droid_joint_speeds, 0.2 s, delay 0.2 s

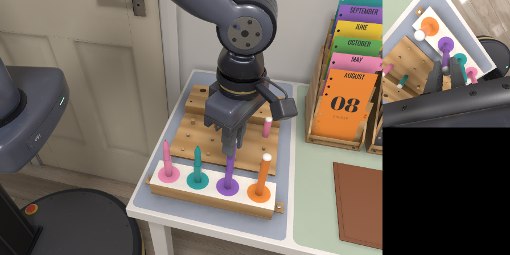R joints 7 47 76 0 57 26, 565 -67 152, -1 0 -100, -55 -84 1, 15. Torso joints 545. Base. Camera 535 -436 537, -8 72 -69, 100 10 -2

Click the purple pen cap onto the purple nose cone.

[0.00, 0.07, 0.05, 0.00, -0.15, 0.07, 1.00, -0.001, 0.000, 0.000, 0.00]
